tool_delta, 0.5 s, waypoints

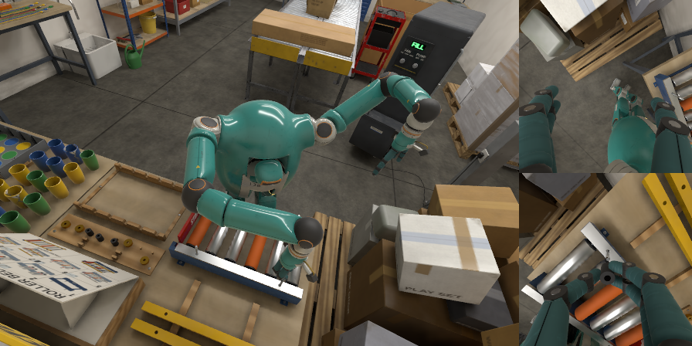R 177 741 285, 0 100 -1, -83 -1 -56, 9, tips 0 -14 145, 12 13 146, -12 13 146. L 555 592 642, 0 100 0, -79 0 -62, 126, tips 0 75 145, 12 -74 147, -12 -74 147. Base. Camera 930, 9 73 67, 99 -12 0

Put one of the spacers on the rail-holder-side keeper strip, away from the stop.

R507503532500500500491t500508497i500494498m500494498 L500500500 B500500500
